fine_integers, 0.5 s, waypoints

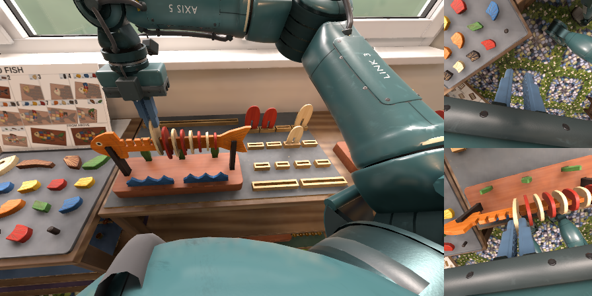R 454 -9 951, 0 0 -100, -34 -94 0, 5. L 343 311 990, 1 1 -100, -92 -39 -1, 17. Base. Head -24 45. Camera 104 -33 1174, 65 -29 -71, -41 -91 0
45364,-936,95119,30911,-5448,78,502,34345,31054,98963,-26089,17315,-5,1703,0,0,0,-4181,7842

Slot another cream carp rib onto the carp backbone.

45364,-936,92119,30932,-5468,-49,496,34302,31077,98967,-26198,17262,12,1703,-3,-2,-1,-4170,7842
